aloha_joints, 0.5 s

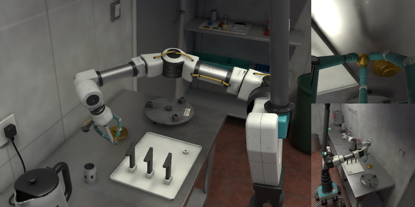R joints 110 2 -104 54 -87 105 -80, 639 -10 63, -8 -41 -91, 64 -72 27, 21, tips 0 -18 199, 16 9 199, -12 8 198. Torso joints 211. Base. Camera 37 989 897, 34 -80 -50, -92 -40 2
[1.916, 0.036, -1.823, 0.948, -1.510, 1.839, -1.398, 0.12, 0.000, -0.018, 0.199, 0.016, 0.009, 0.199, -0.012, 0.008, 0.198, 0.211, 0.000, 0.000, 0.000]

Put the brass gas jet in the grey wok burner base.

[1.978, 0.243, -1.839, 1.174, -1.483, 1.800, -0.973, 0.03, 0.000, -0.007, 0.196, 0.003, -0.002, 0.194, -0.003, 0.002, 0.195, 0.212, 0.000, 0.000, 0.000]
